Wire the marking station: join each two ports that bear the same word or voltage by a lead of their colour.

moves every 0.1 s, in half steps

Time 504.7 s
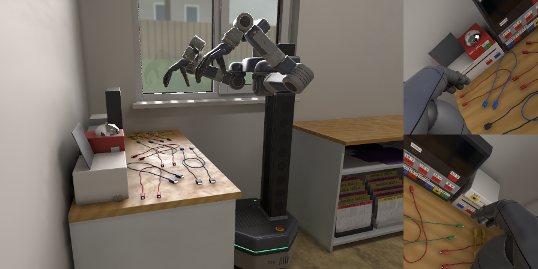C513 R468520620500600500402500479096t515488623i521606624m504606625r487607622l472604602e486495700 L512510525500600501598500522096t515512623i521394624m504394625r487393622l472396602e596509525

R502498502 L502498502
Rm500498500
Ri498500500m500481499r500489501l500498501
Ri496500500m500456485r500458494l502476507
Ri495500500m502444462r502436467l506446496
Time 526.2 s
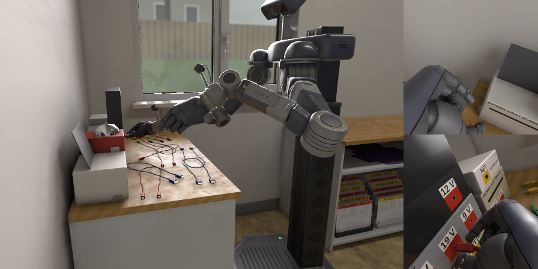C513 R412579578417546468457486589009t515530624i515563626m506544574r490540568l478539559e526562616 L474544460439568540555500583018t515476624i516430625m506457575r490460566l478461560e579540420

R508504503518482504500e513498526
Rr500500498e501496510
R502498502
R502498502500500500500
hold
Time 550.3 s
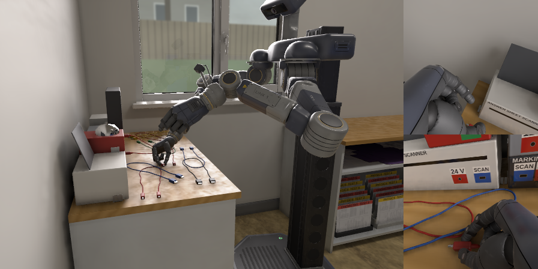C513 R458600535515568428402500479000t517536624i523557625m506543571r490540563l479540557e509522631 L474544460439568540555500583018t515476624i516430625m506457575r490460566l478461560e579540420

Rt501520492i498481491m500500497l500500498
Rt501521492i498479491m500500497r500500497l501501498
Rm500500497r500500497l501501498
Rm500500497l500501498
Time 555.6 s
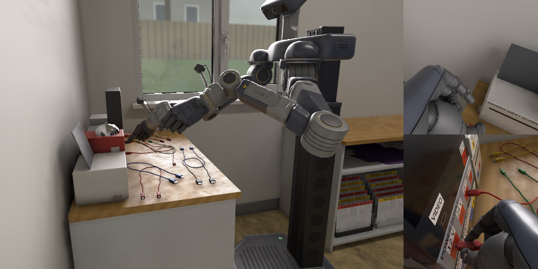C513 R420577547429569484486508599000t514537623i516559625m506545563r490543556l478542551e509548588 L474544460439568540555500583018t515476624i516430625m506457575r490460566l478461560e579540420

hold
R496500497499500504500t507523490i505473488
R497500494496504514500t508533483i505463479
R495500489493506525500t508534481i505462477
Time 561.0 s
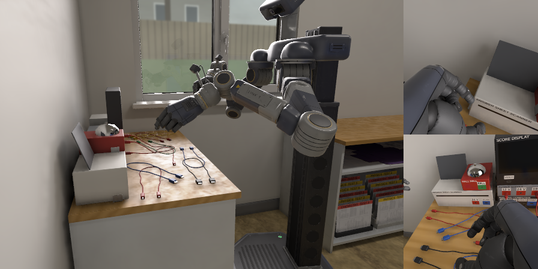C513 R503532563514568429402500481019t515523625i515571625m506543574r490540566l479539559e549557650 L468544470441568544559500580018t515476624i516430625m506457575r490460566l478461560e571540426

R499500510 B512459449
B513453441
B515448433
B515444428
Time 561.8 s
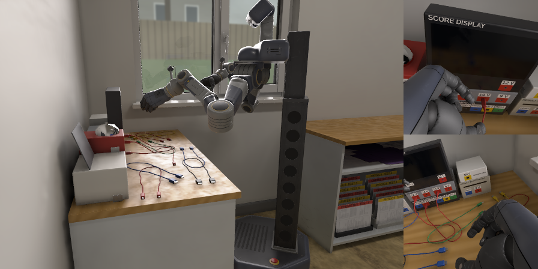C513 R508532647485568428402501521019t515523625i515571625m506543574r490540566l479539559e585557707 L439544575463569563586500550018t515476624i516430625m506457575r490460566l478461560e515540492

B514447432
B513452438
B512458446
B510466456
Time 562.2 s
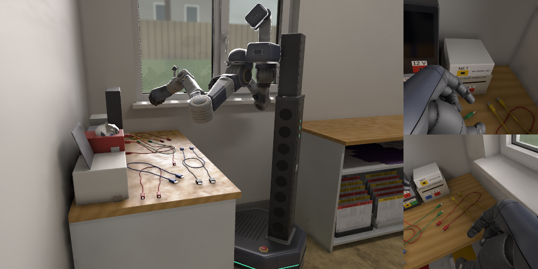C513 R522532683471568432408500540019t515523625i515571625m506543574r490540566l479539559e609557727 L441543626476569569594500533018t515476624i516430625m506457575r490460566l478461560e500540530

B508475468
B505484479
hold
hold
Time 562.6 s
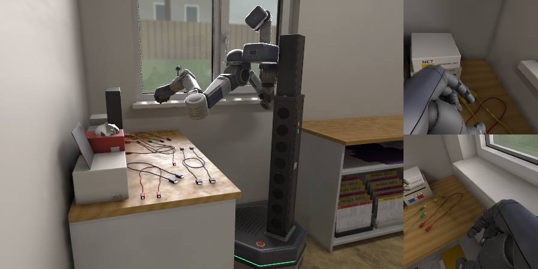C513 R529532696466568435411500546019t515523625i515571625m506543574r490540566l479539559e619556733 L444544644481569570596500526018t515476624i516430625m506457575r490460566l478461560e496540544

hold
hold
hold
hold
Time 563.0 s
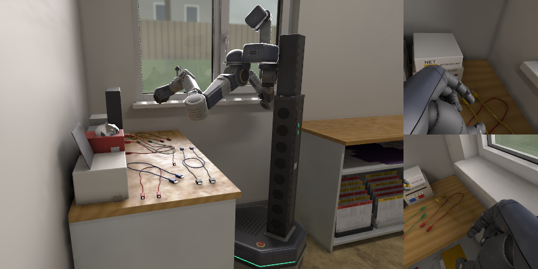C513 R528532694467568435411500546019t515523625i515571625m506543574r490540566l479539559e618557733 L443544643481568570596500526018t515476624i516430625m506457575r490460566l478461560e496540543

hold
hold
hold
L497508495500498500500t500498500i500501500
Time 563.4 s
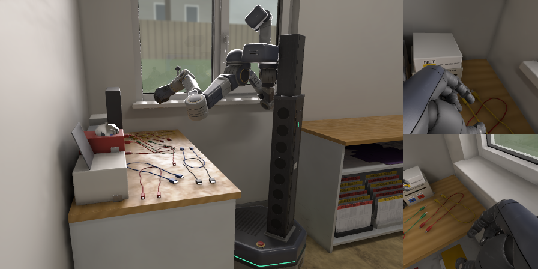C513 R528532695467568435411500546019t515523625i515571625m506543574r490540566l479539559e618557733 L443544643481568570596500526018t515476624i516430625m506457575r490460566l478461560e496540544

L489520490500494500500t501491499i501508499m500500498r500500498l501500498
L480538483500488500500t500497500i500502500m500500499r500500499l501500499
L469554476500482500500t501489498i501510498m500500498r500499498l500500498e522532503
L458570470500478500500t499505501i499496501m500500501r500500501l500500501e527540506
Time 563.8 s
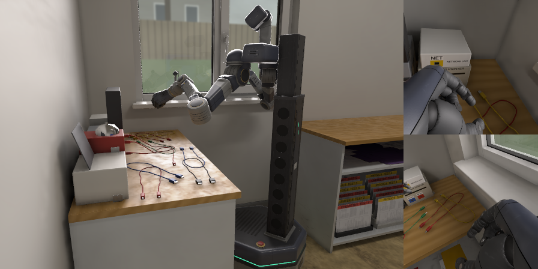C513 R529532695467568435411500546019t515523625i515571625m506543574r490540566l479539559e618557733 L438552640475568568594500534010t516470623i516435625m506457573r490460565l479461559e499545544

L450582465500474500500e531546508
L449590463502472500500e532548516
L449590461500472502500e529546522
L449588463500472502500e523544525
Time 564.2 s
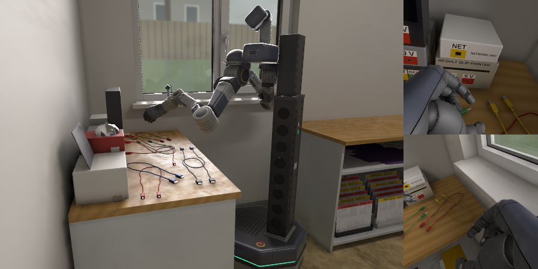C513 R528532695467568435411500546019t515523625i515571625m506543574r490540566l479539559e618556733 L426571631462568562585500552017t515476624i515431626m506457574r490460566l479461560e506555547

L450586465500474500500e516538530
L463576477500480500500e510530528
L475562489500488500500
L488544498
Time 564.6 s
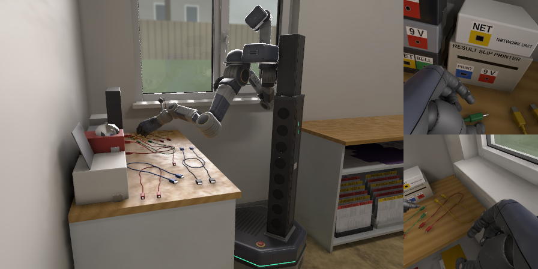C513 R528532695467568435411500546019t515523625i515571625m506543574r490540566l479539559e618557733 L417588626453568556577500564017t515476625i515431626m506457574r490460566l479461560e509562553

L496526501
hold
hold
hold
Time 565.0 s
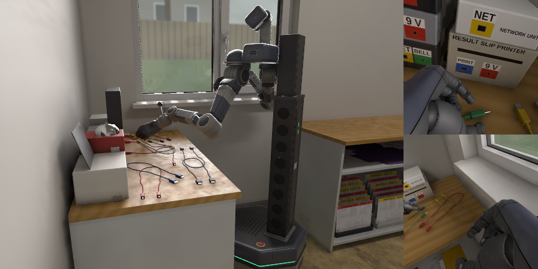C513 R528532695467568435411500546019t515523625i515571625m506543574r490540566l479539559e618557733 L417592626453568556576500565017t515476625i515431626m506457574r490460566l479461560e510563554

hold
L490508499500498500500t501495500i500504500
L482518498t501495499i500504499
L482526498t501488497i501511497m500500498r500499498l500500498
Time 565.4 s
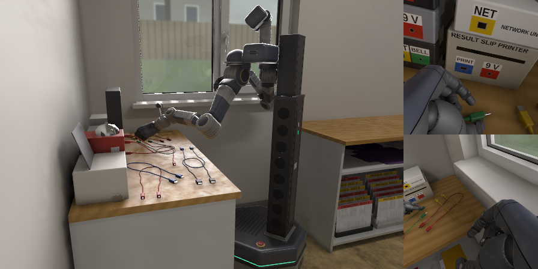C513 R528532695467568435411500546019t515523625i515571625m506543574r490540566l479539559e618557733 L414594626452568555576500565011t515472624i516434625m506457574r490460566l479461560e509563555

L486526498t500497499i500503499m500499500r500499500l501500500e495500505
L492518497t500491498i501509498m500500498r500500498l500500499e495498503
L495508495500500502500t501486496i502513496m500500497r500500497l501500497e498498500
L489502488t499504502i499497502m500500501r500500501l500500501
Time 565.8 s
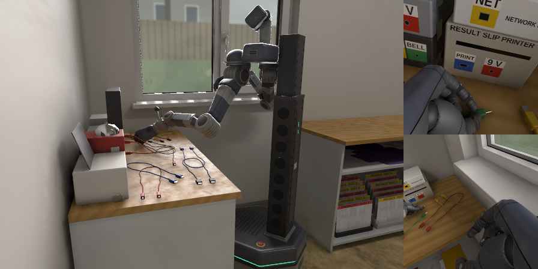C513 R528532695467568435411500546019t515523625i515571625m506543574r490540566l479539559e618557733 L412598626452568556576500565000t516460621i517446622m506456571r490460563l479461557e508563556

L484498484r500500502
L488502486t498513503i498489503m500500502r500500502l500500502
L495508495t498509501i499496500m500500501r500500501
Lt498507501i500499500
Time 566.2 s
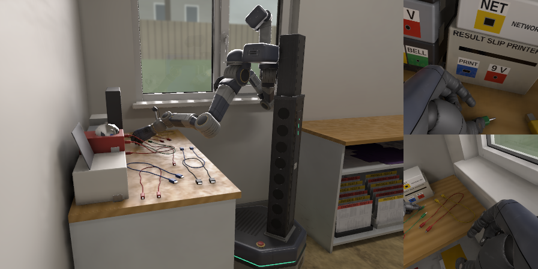C513 R529532695467568435411500546019t515523625i515571625m506543574r490540566l479539559e618557733 L409598623452568556576500565010t517470624i515436625m506456574r490460566l479461559e508562555

Lt497505501
L502506502t496505501
hold
Lt495502501
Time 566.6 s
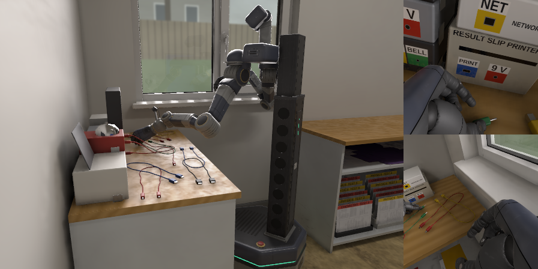C513 R529532695467568435411500546019t515523625i515571625m506543574r490540566l479539559e618557733 L409598623452568556576500565013t517474625i515436626m506456574r490460566l479461559e508562555

Lt495501500
Lt496496500i500505500
L504512503t498493499
L503518505498502498500i500506500
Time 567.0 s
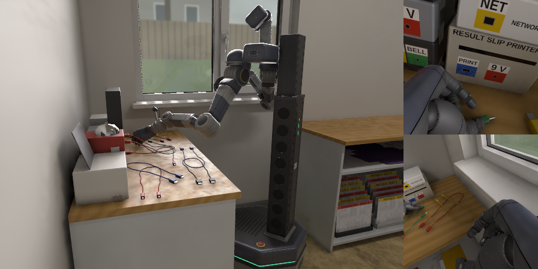C513 R529532695467568435411500546019t515523625i515571625m506543574r490540566l479539559e618557733 L410598623452568556576500565004t518467624i515440626m506456574r490460566l479461559e508563555

L504518503t498496500i501506500
Lt496500500i501506500
Lt495503501i501506500
Lt494501500
